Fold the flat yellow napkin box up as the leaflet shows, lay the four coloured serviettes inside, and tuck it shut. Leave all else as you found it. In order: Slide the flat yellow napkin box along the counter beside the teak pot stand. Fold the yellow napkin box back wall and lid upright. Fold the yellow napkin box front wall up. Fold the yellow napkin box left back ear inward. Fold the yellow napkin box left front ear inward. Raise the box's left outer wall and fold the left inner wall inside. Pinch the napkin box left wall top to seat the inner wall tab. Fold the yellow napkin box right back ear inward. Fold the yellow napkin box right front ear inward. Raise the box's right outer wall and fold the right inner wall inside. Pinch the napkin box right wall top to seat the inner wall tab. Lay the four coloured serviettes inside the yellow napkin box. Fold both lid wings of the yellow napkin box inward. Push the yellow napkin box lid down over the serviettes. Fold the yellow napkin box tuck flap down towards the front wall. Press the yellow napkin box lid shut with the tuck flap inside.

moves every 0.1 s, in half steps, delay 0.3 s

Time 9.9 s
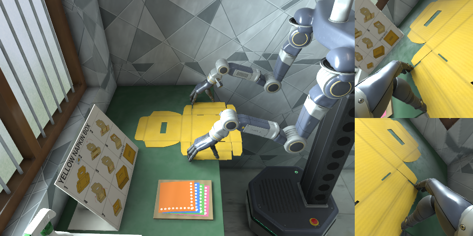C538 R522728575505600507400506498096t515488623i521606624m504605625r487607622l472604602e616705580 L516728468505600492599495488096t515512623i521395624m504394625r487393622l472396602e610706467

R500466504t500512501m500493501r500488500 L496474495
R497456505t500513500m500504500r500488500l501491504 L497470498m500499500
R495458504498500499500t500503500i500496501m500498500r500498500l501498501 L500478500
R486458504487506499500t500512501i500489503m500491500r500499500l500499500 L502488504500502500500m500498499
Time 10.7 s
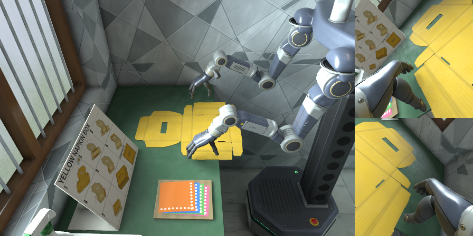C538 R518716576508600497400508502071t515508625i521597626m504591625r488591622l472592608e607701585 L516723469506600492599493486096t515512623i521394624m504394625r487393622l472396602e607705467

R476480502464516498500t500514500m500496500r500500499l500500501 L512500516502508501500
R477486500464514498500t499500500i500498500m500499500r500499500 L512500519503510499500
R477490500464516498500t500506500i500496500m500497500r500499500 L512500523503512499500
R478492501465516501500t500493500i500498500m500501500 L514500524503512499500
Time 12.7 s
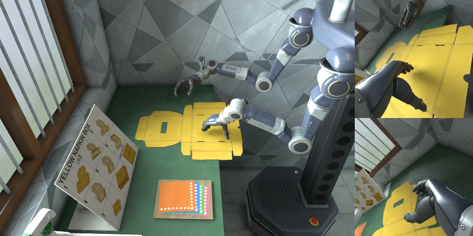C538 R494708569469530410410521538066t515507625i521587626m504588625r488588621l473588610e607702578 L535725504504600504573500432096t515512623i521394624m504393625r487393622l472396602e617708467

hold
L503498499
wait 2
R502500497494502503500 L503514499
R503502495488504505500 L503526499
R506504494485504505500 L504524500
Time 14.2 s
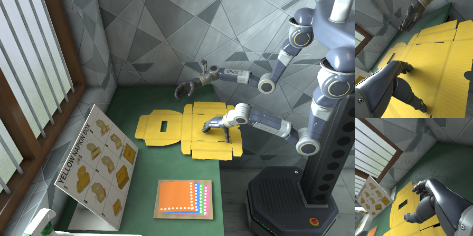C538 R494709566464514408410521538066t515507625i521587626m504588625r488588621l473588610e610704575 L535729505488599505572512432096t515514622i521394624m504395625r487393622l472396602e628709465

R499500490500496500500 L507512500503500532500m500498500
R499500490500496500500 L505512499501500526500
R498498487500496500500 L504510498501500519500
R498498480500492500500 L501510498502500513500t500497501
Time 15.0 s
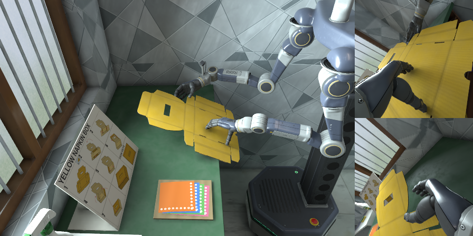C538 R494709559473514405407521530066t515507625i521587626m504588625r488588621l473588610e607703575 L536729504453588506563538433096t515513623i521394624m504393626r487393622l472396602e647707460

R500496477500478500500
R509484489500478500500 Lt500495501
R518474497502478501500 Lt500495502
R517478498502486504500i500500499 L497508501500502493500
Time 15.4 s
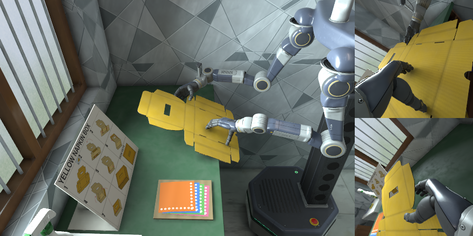C538 R494708553487513402403521515066t515507625i521587626m504588625r488588621l473588610e601699577 L536729504453588506563538433096t515513623i521394624m504393625r487393622l472396602e647707460

R513486498500496507500 L496506500500502484500t499495502
R513494498500500507500 L494506499500500477500
R513498498499500509500i501499500 L494508499498500471500m501499500
R518502497499500509500 L494510499496500467500
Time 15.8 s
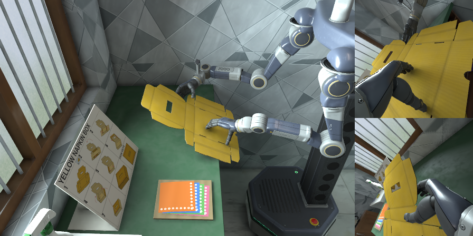C538 R498704552497514401402518506067t515507625i520588625m504588625r488588621l473588610e599698578 L536729504458590507564535432096t515512623i521394624m504394625r487393622l472396602e645708461

R522506494501500510500i501496501 L494512499495500465500
R526510492501500510500i501495501 L493516500496500463500t500499500
R528512491500498512500i501494501 L494520499496500463500t501500500
R530514492501498514500i501493501 L497522498495500465500
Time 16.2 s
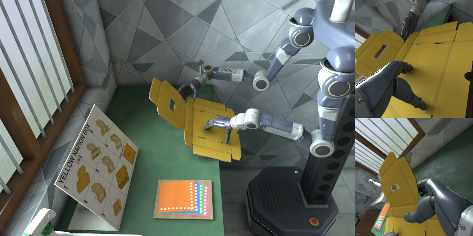C538 R501705552496514401401512506068t515507625i520591625m504588625r488588621l473588610e603701577 L536728504476597506570521432096t515509624i521395624m504393624r487393622l472396602e634709463

R529512494500498516500i501493500 L498526499496500470500t501500500m500499501
R526504494501500514500 L501528498497500477500m500499502
R524498495500500512500i501495500 L506530497497500485500
R515498497 Lt501499500
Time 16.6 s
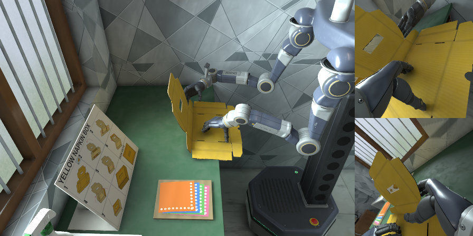C538 R507708551495514401400502506067t515507625i521588626m504588625r488588621l473588610e609704575 L534729505496600505573506432096t515512623i521395624m504395624r487393622l472396602e622708466

Lm500497501
hold
hold
Lt502498500m499497501
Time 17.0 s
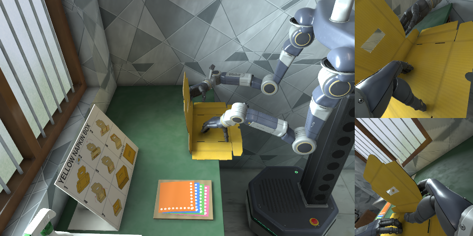C538 R511708551494514401400497506066t515507625i521586625m504588625r488588621l473588610e612705574 L534728505500600505573504432096t514512623i521394624m505394625r487393622l472396602e620708466

hold
Lt502497500
Ri500498500 Lt502497501
Lt502497501
L505530499
Lt503496501
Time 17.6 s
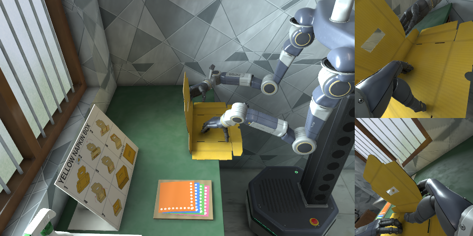C538 R511708551494514401400497506066t515507625i521586625m504588625r488588621l473588610e612705574 L534728504500600505573504432096t515511622i521395624m504394625r487393622l472396602e620708466

hold
R501502498504502505500t500492500i501506501m500507500r500508500l500507497 Lm498497501
R509510496513508514500t500484499i501517500m500515500r500514500l500513495 L505530499498500492500
R515518495522514522500t500483498i501517498m500517499r500517500
R514520492525516524500i500511497m500511499 Lt503497501m498497502
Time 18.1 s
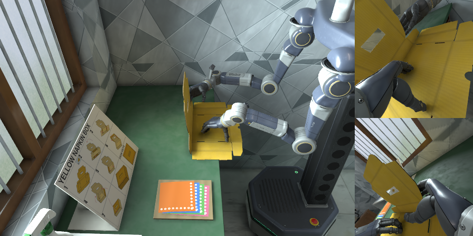C538 R511708550493515401400495506070t515505625i521589626m504589626r488590622l473589609e613705574 L534728504500600505573504432096t515511622i521394624m505394625r487393622l472396602e620708466

R512522491527518525500i499506497m500505500l499507497
R509524492530520524500l499506497
R509526492532522525500 Lm498497501
R508528491533524523500 L505532499
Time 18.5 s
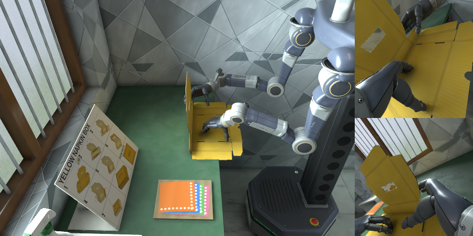C538 R513713550475532409405473517096t515488623i521607624m504606625r488606622l472602604e622708571 L534728504499600506573504432096t515512622i521394624m504394626r487393622l472396602e620708466

R506528490530522520500i500502499
R504528486525520517500i501501499 Lm498496500
R504530486521516512500i501500500
R503528488516508505500i501499500
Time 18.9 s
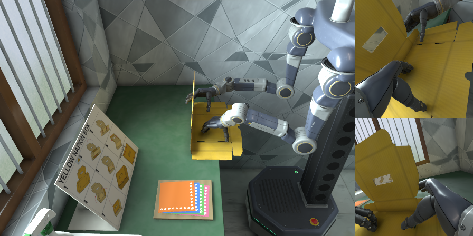C538 R514718549456544422414455524096t515488623i520609623m504607625r488606622l472605602e633709568 L534728504499600506573504432096t515511622i521395624m504394626r487393622l472396602e620708466

R502524489511500497500 Lm498496500
R502526492509498492500i502499501 Lt504497501
R500528493507498492500i502499500
Rt493495499
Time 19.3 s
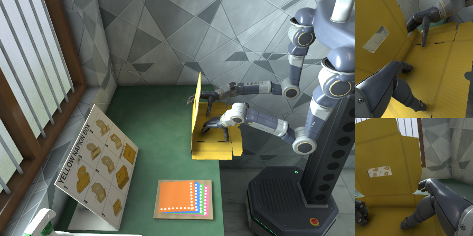C538 R514722549448550431418449525096t519490624i520607623m504607625r488606622l473605602e637709568 L535728504500600505573504432096t514511623i521395624m504394626r487393622l472396602e620708466

Rt491494498i501498501l498498501 Lm499497500
R499520490501500498500t489493497i501498501l498497502 Lt505497501
R501520491t487492496l497497502
Rt486491496 L505530499498500492500
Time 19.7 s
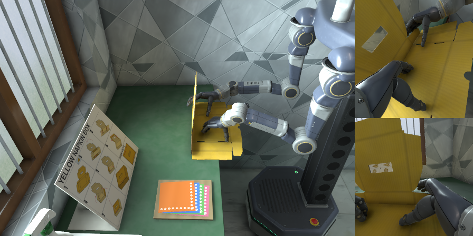C538 R514723549450553432416451523096t522493625i521608623m504607625r488606622l473606601e637709568 L535728504500600505573504432096t514511623i521395624m504393625r487393622l472396602e620708466

Rt488490496i501497501l498497502 Lt505498500
Rt484490495l498497502 Lm499498501
Rt483489495
Rt482489494i501497501 Lt507499500m499499501
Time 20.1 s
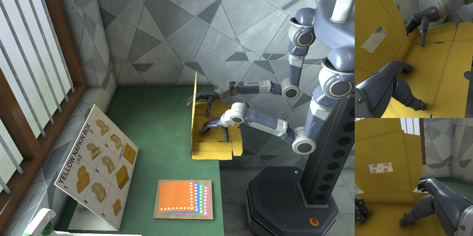C538 R514723549450553432416451524096t521492624i521606624m504607625r488606622l472605602e637709568 L535728504500600505573503431096t515510623i521394624m504392625r487393622l472396602e620708466

Rt481489494i501496501
Rt481488493i501495501 Lt506499500
Rt480488493i501495502l499498501 Lt506498501m499500502
Rt479488492i501493502
Rt478488492i501494502 L504530500
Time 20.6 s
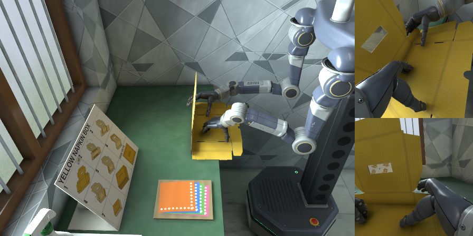C538 R514722549449553432416452525096t520491624i521603625m504607625r488606622l471604602e637709568 L535728504500600505573503431096t515510622i521394624m504392625r487393622l472396602e620708466

Rt478488491i501495501 Lm499500501
R503518490501496503500t478488491l499500500
R502500489498496508500l499501499 Lm500500501
R497494489497494510500t480488491i501497501
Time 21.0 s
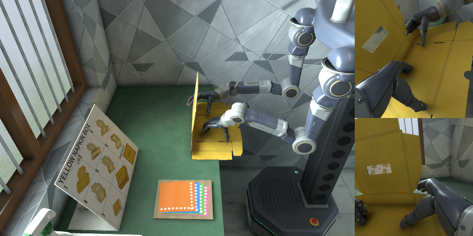C538 R514722549449553432416452526096t519490624i521599626m504607625r488606622l472602604e637709568 L535728504500600505573503431096t515511622i521395624m504393625r487393622l472396602e620708466

R489496491t482489492i502497501l500502499
R488502493l500502499
R494510494506498501500t487494495i504500500l500504498
R500520496510498499500t489497497i504501500
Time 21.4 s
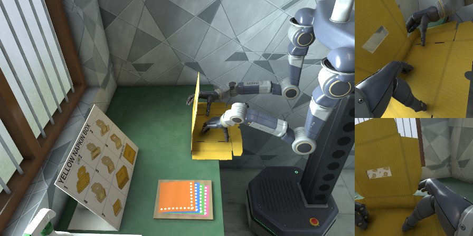C538 R513720549448548429418450527096t511483620i519597626m504607625r488606622l472601604e636709568 L534728504500600505573504431096t516511622i521394624m504394625r487393622l472396602e620708466

R503532495514496496500t489499498
R503536495514496496500t488499498 Lt504498500
Rt486499498i502500500 Lm499500502
R500528488t485498497i501500500
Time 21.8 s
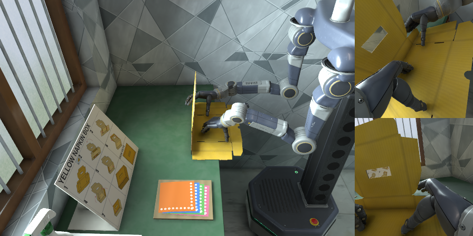C538 R512721550450552430415453525096t516484622i522598626m504607625r488606622l472604602e635709568 L535728504500600505573503432096t516510623i521395624m504393625r487393622l472396602e620708466

Rt483498497 Lm500501502
R500526488504500505500i499499500
Rt481497496 Lm500502501
Rt480497496 Lm500502501
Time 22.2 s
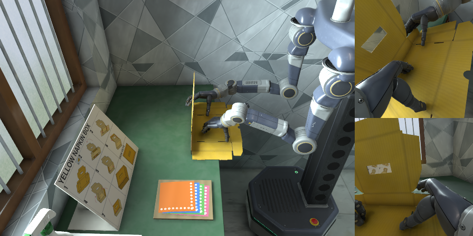C538 R513722550451554431415454524096t519487623i523600626m504607625r488606622l472605602e635709568 L535728504500600505573504432096t515510622i521395624m503392626r487393622l472396602e620708466

hold
Ri500498501l499499501
Rt481496496i500497501 Lm500503501
Rt481495496i500496501
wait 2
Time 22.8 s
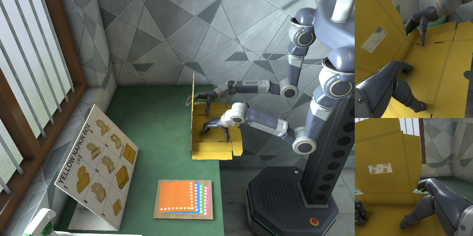C538 R513722550451554431415453524096t519488623i521600626m504607625r488606622l472605602e635709568 L535728504500600505573503432096t515510622i521394624m504392625r487393622l472396602e620708466

Lm501504502
Ri500498501
Rt480496495l500499501
Rt479496495i500498500 Lt504498500
Rt478496495i500498500 L504528500t502491504i500506502m500507502r500503500l500502501
Rt479496495i501500499l499499501 L504512500t500480503i500517501m500514501r500512500l500509504
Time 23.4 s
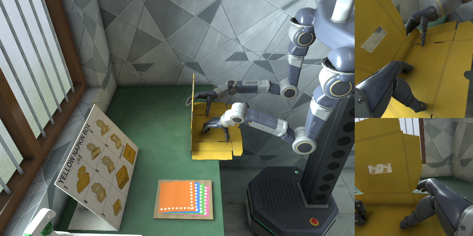C538 R513722550451554431415453524096t519488623i520599626m504607625r488606622l472605602e635709568 L535728504500600505573503432096t515511622i521394624m504393625r487393622l472396602e620708466

Ri501501500 L503494499t500481502r500512500
Rt480495496i501499501 L501478498t500488500i500510500r500512500
Rt481495496 L501468498501498498500t500493499i500511500m500512500r500512500l501507503
Ri501499500 L516468496505498503500t500490499i500512500m500511499r500512500l501514503
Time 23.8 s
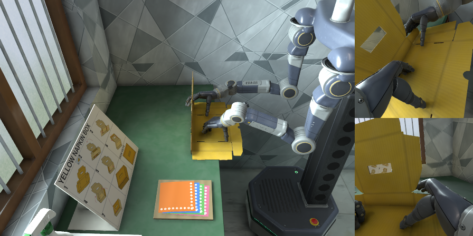C538 R512722550451554431415454524096t519487623i520599626m504607625r488606622l472604602e635709568 L535728504503600504573501431075t515496625i521410625m504402625r488404622l472403606e619708467

L536472490508496509500t500488500i500511500m500512500r500512500l500519502
Rt480497496i501501499 L560478484514494515500t500489500i500505500m500512500r500512500
Ri501502499l498499500 L580482481520494521500t500498500i500505500m500512500r500507500l500505500
Rt478497496i501500500 L583488483521494524500t500498500i500505500m500505500r500505500l500503500
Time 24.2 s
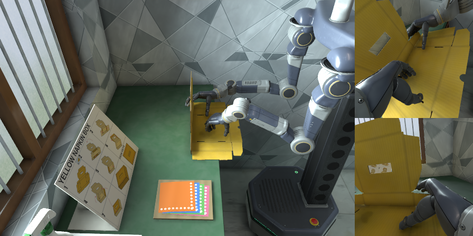C538 R512722550451554431415454524096t520486623i521599626m504607625r488606622l472604602e635709568 L539721503499600507574505433051t515485624i521423625m504416625r488418622l473418609e622708466

Ri501498501 L574494487520494525500t500498500m500504500r500503500
Ri501496502l499503499 L560504495519492527500t499500500i500501500m500501500
Ri501497501l500501500 L549512507520492530500t500490498i500506499m500504499
Ri501498500l500502499 L541522517520492530500t500498500i501500500m500501500e608440461
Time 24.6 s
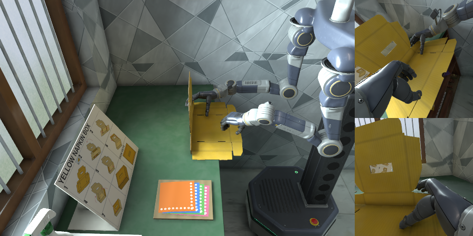C538 R513722550452554431414454524096t519488623i521600625m504607625r488606622l471603602e635709568 L556717501481596522574529439038t515480624i521429626m504426625r488427622l472426609e652706461

Rl501498501 L535530523518490529500t501493499i500503499m500502500e579442444
Rt478497495i501503499l501497501 L526534519514490524500t500503501i500497501m500500501
Rt477497495i501505498l501499501 L518534513508492518500i500498500
Rt475497495i502507498 L506532506504496509500m500499500
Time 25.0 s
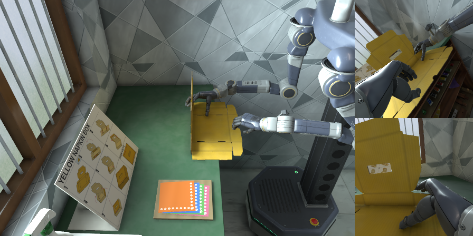C538 R512722550451554431415454525096t519487623i521597627m504607625r488606622l471606601e635709568 L565721505459585533568553450030t515475624i521431625m504429625r488428622l472426609e676694452

Rt476497495i502508498 L498530499
Ri502507498l501497501 L494526499
Ri502506498l501497501 L491522499e456502447
Rt475497494i502504498 L486516501e468506472
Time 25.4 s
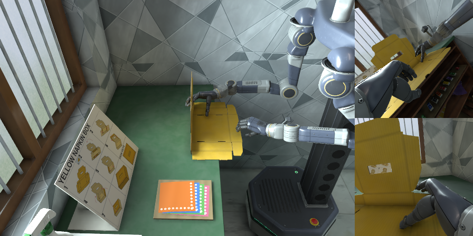C538 R513722550451554431415454525096t519488623i521603625m504607625r488606622l472605602e635709568 L567728506451580535565560454034t515477625i521429625m504428625r488428622l472426609e674690437

Rt475496494l499501499 L481510501e486510504
Ri502501499l499502499 L486506501e497508512
Rl500500501
Rt476496494l500501500
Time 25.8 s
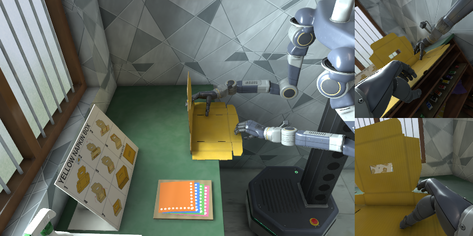C538 R512722550452554431414455525096t519488623i521606624m504607625r488606622l473603602e635709568 L565731506451580535565560454034t515477625i521429625m504428625r488428622l472426609e667692431

Rl500501500
R502524489t477496495l500498501
Rt478497495l499499501 L498500499
Ri503503499
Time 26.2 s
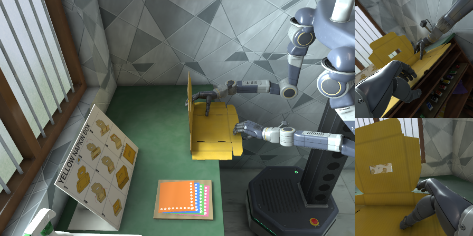C538 R512722550451554431415454525096t519487623i521605624m504607625r488606622l473605602e635709568 L564731506451580535565560454034t515477625i521429625m504428625r488428622l472426609e667692432

Rt477497495
Ri502504499
Rt479497496
Rl499498501 L485496503
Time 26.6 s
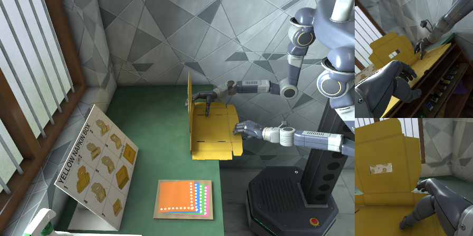C538 R512722550451554431415454525096t520487623i521606624m504607625r488606622l472605602e635709568 L564731506451580535565560454034t515477625i521429625m504428625r488428622l472426609e667692432

Ri502501500 L466490503
Ri502500500 L468484503
Ri501499501 L488476500
Rt477497496i501498501 L495468501499502495500
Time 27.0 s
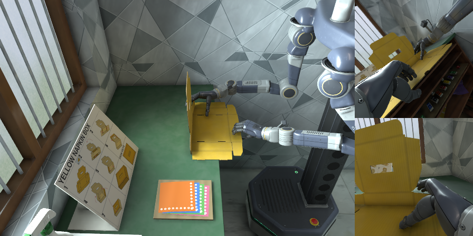C538 R512722550451554432415454524096t520487623i522609623m504607625r488606622l473604602e635709568 L561730507450580535565560454034t515477625i521429625m504428625r488428622l472426609e669695440

Rt477498496l498501500 L491468504495502485500
L485470503490502481500t499495499
Rt477497496l498502499 L481472501489500480500t499493499
Rt475497495i502497501 L476472502491498479500t499491498
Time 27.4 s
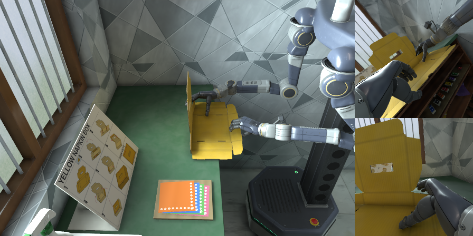C538 R512722550451554432415454525096t521488623i521608623m504607625r488606622l472602603e635709568 L559724507455583533568556452040t515483625i521429625m504428625r488428622l472426609e671697452

Rl500501499 L471472502491496479500t499489498
Rt474497495 L467476502491496479500t500488498
Rt475497495i502497501 L464480502491498479500t500488498
Rt476496495 L463486504490498481500t500488498
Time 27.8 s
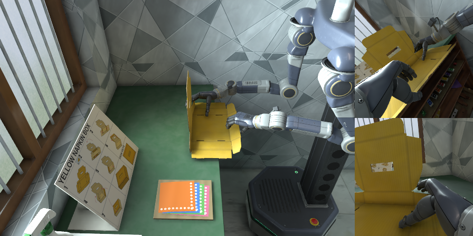C538 R512723550451553431415454525096t521488623i521607624m504607625r488606622l471605602e635709568 L555720507469591526577540450040t515483625i521429625m504428625r488428622l472426609e662703460

L462492506491496483500t500488498
Rl499502499 L462498506493498489500t500487498
L464502507495500493500
Ri501497501 L467508509497500494500t500487498
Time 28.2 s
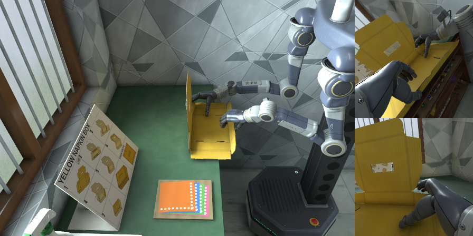C538 R512723549450553431415454525096t521488623i521605624m504607625r488606622l472604603e635709568 L549717507482597519583525450037t515481624i521429625m504428625r488428622l472426609e644708462

Ri501496501 L470512508498500496500
Ri501495501 L474516508498500496500
Rt477495495i501495502l500498501 L477518508498500496500t500490499
Ri501493502 L482520508498502496500
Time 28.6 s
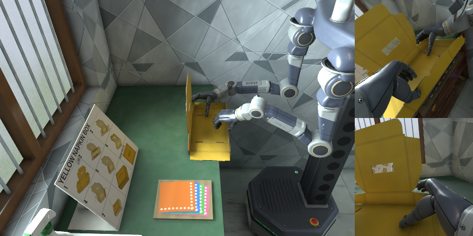C538 R512723549451553431415453525096t521489624i521604624m504607625r488606622l472606601e635709568 L541719507488598515585518451033t515476624i521429625m504428625r488428622l472426609e634709463

L484524507498502496500t500492499
Rt477494494i501494501l500498501 L487522506t501493499
Rt477494494i501496501 L490526506501502498500t500493499
Rt477493494i501495502 L490528506
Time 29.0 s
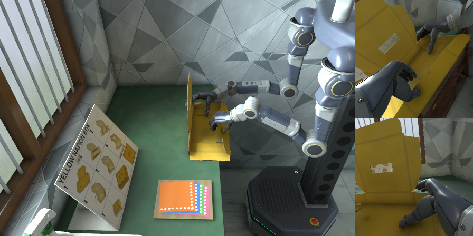C538 R513723549451553431415453525096t520489624i521599626m504607625r488606622l472605602e635709568 L538721507491599513586514451033t515476624i521429625m504428625r488428622l472426609e629709463

Rt478492494i502494502 L493530505
Rt479492494i502496501
Rt478492494 Lt499492498
Ri502500500 L494530506
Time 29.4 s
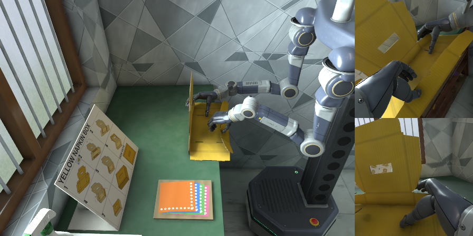C538 R513722549450553431415453526096t520490624i520598626m504607625r488606622l472603602e635709568 L537722507491599513586514451034t516478625i521429625m504428625r488428622l472426609e628709463

Rt478491493
Ri502500500
Rt477490493i501500500 L495528504502502501500
L498522503
Rt477489492 L504514505t499491500
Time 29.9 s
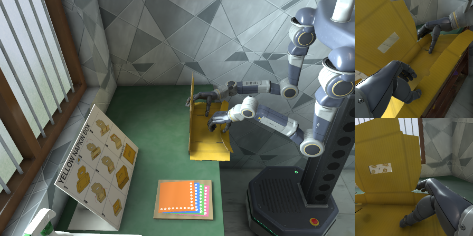C538 R513723549450553431415453525096t520490624i521599626m504607625r488606622l472603603e635709568 L537722508492599512586513451035t515478624i521429625m504428625r488428622l472426609e627709463

L513500505504504505500
Rt476490492 L523486504506506510500t499493500
Rl500499501 L536478502509506512500
Rl500498501 L549480503509504512500t500497499
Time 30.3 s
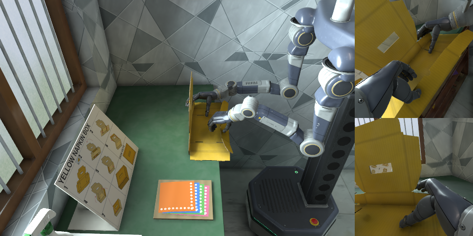C538 R512723549451553431415454525096t520489623i521599626m504607625r488606622l472603603e635709568 L538721507492599512586513452032t515475624i521429625m504428625r488428622l472426609e629709463

Rl500496502 L552490502510504515500t500499500
Rt476491493l500497501 L550500501511506518500
L538498499509506517500t500503500
Rl500499500 L526490499505504512500t500505500
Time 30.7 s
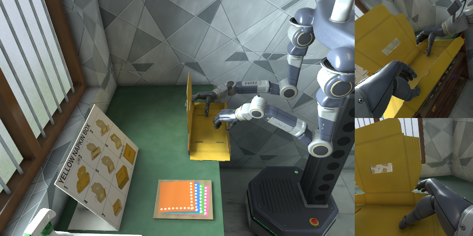C538 R512723549451553431415454525096t521487623i521600626m504607625r488606622l472603603e635709568 L546717507484597518584523450028t515472624i521429625m504428625r488428622l472426609e643708462

L513476498503502506500t501505500
L501458498
Rt476491493 L485460482499496495500
Rt475491493l500499501 L465476457495492485500t500501500
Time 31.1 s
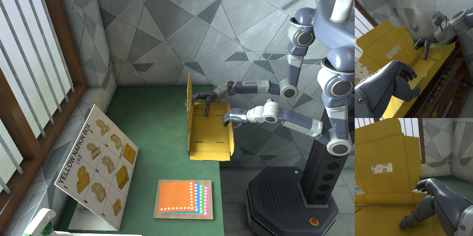C538 R512723549451553431415454525096t520488623i521600626m504607625r488606622l473600604e635709568 L554715507474594523579535449032t514475624i521429625m504428625r488428622l472426609e655705461

Rl500498501 L445488431491486479500
Rt474492492l500497502 L430494413491482476500
Rt473492492l500495502 L420500419493482480500
L416504438498482487500
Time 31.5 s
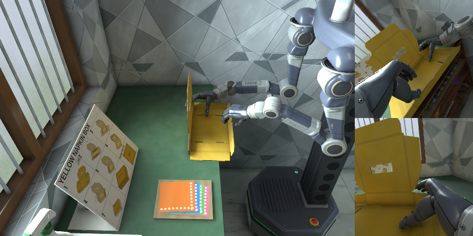C538 R512723549451553431415454525096t520488623i521600626m504607625r488606622l473600604e635709568 L547708498481596519585526453034t515477624i521429625m504428625r488428622l472426609e640709463

Rt470493491l500496502 L412506452500482493500
L408508459500482496500
Rt470493491l500497501 L403512460500476500500
Rl500497501 L401516459500468507500
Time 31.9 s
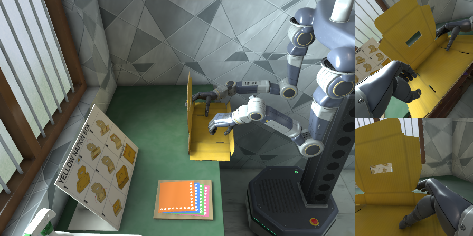C538 R512722549451553431415454526096t520487623i521600626m504607625r488606622l473596605e635709568 L531708484489598515592515464034t515478624i521429625m504428625r488428622l472426609e619708463

Rt471493492i502499500l500498500 L420518470499472509500
Rt472493492 L452516491497484510500
Rl500500501 L474514506492492509500
Rt472493492l500500501 L487516511489496507500
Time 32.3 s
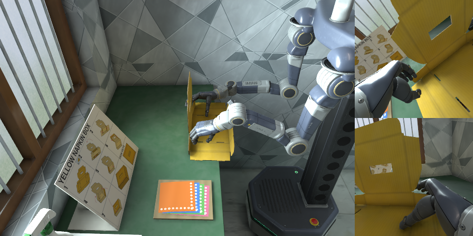C538 R512722549450553431415454526096t519487623i521599626m504607625r488606622l474594606e635709568 L508712475485598513597517484034t515478624i521429625m504428625r488428622l472426609e607705463

Rt471494492i502499500 L494510510493498505500
Rt470494492l500497501 L499504506496500502500
Ri502498501l500499500
Rt469495491l499500499
